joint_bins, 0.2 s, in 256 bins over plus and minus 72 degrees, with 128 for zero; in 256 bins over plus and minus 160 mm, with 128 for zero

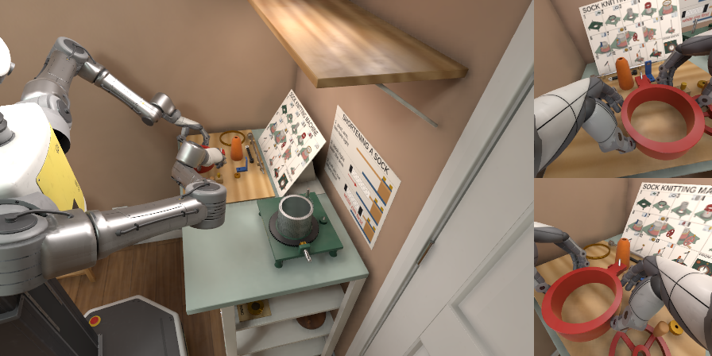R joints 75 -5 -96 75 25 -49 123, 523 378 71, -11 48 -87, 97 23 0, 61, tips 12 8 134, 24 86 135, 6 86 135, -11 83 131. L joints 12 96 -54 112 59 -8 54, 502 506 72, 1 -36 -93, -100 -3 0, 63, tips 12 -9 134, 24 -90 136, 6 -86 135, -11 -85 131. Torso joints 737. Base. Camera 345 -651 898, 30 69 -66, 93 -37 4

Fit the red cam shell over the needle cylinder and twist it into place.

130 128 128 129 130 127 129 120 128 126 128 128 129 128 128 129 128 128 128 128 130 130 126 129 131 128 127 124 128 129 128 128 127 128 128 128 128 128 128 128 128 128 128 128
